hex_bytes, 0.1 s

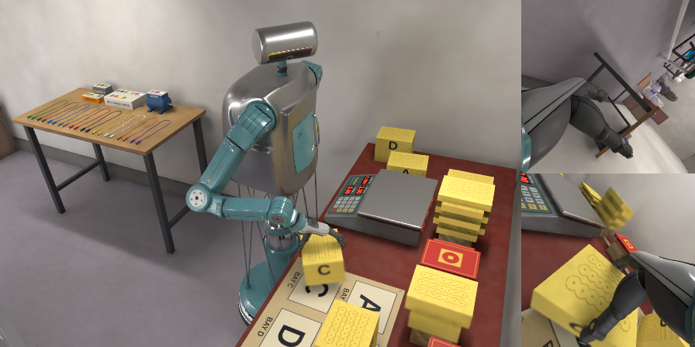R 137 1017 1093, 14 99 0, 99 -14 -2, 96, tips 16 -25 116, 21 116 118, 4 116 120. L -223 1194 1901, -81 -39 44, 35 -92 -17, 96, tips 15 12 123, 21 -106 124, 4 -106 125. Base. Camera 1933, -4 54 84, 100 7 0

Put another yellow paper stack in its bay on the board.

78E7D57FC7FB7D88E6000800800800800800800800800800800800800800800800000800800800800800800800800800800800800
